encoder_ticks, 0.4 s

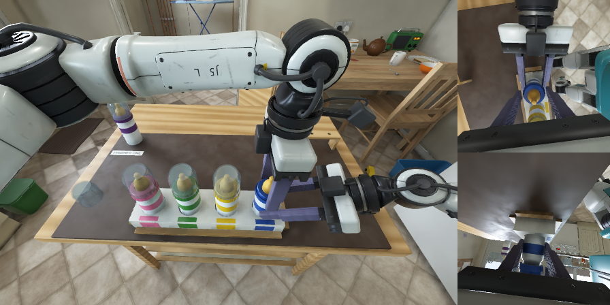R joints 79 77 -103 130 -50 25 -67, 357 -89 934, 16 87 -47, -98 18 -1, 52. L joints 100 -2 -85 90 -80 95 2, 358 -87 988, 0 0 -100, -100 2 0, 66. Torso joints 344. Base. Head 0 46. Camera 151 0 1314, 70 0 -72, 0 -100 0
2945,2920,881,3522,1474,2333,1291,52,3182,2028,1078,3077,1137,3124,2071,66,344,0,0,2048,2048,2570

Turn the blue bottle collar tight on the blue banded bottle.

2945,2920,881,3522,1475,2333,1290,48,3181,2028,1078,3078,1136,3123,2075,40,344,0,0,2048,2048,2570
